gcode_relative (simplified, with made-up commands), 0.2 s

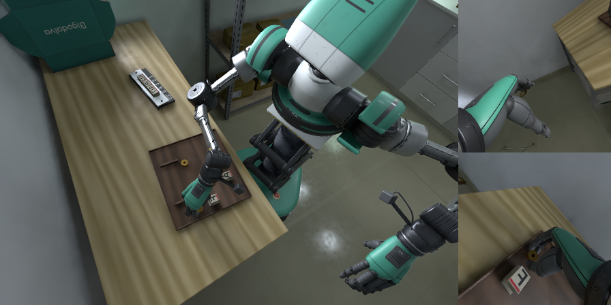R 580 -10 27, 0 1 -100, 99 10 0, 20, tips 15 29 124, 24 64 126, 6 64 125, -10 40 62, -21 39 56. L 383 416 175, 0 -1 -100, -100 1 0, 96, tips 15 12 123, 21 -106 124, 4 -106 125, -13 -107 122, -28 -104 102. Base. Camera 697 163 786, -40 -30 -86, -72 69 9

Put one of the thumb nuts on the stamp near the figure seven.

T1 G91 G1 X-2.6 Y-1.6 Z30.8 A0.0 B0.0 C0.0 S5.5
T1 M100 (thumb) 0.0 1.1 -0.1
T1 M100 (ring) 0.1 -0.1 -2.5
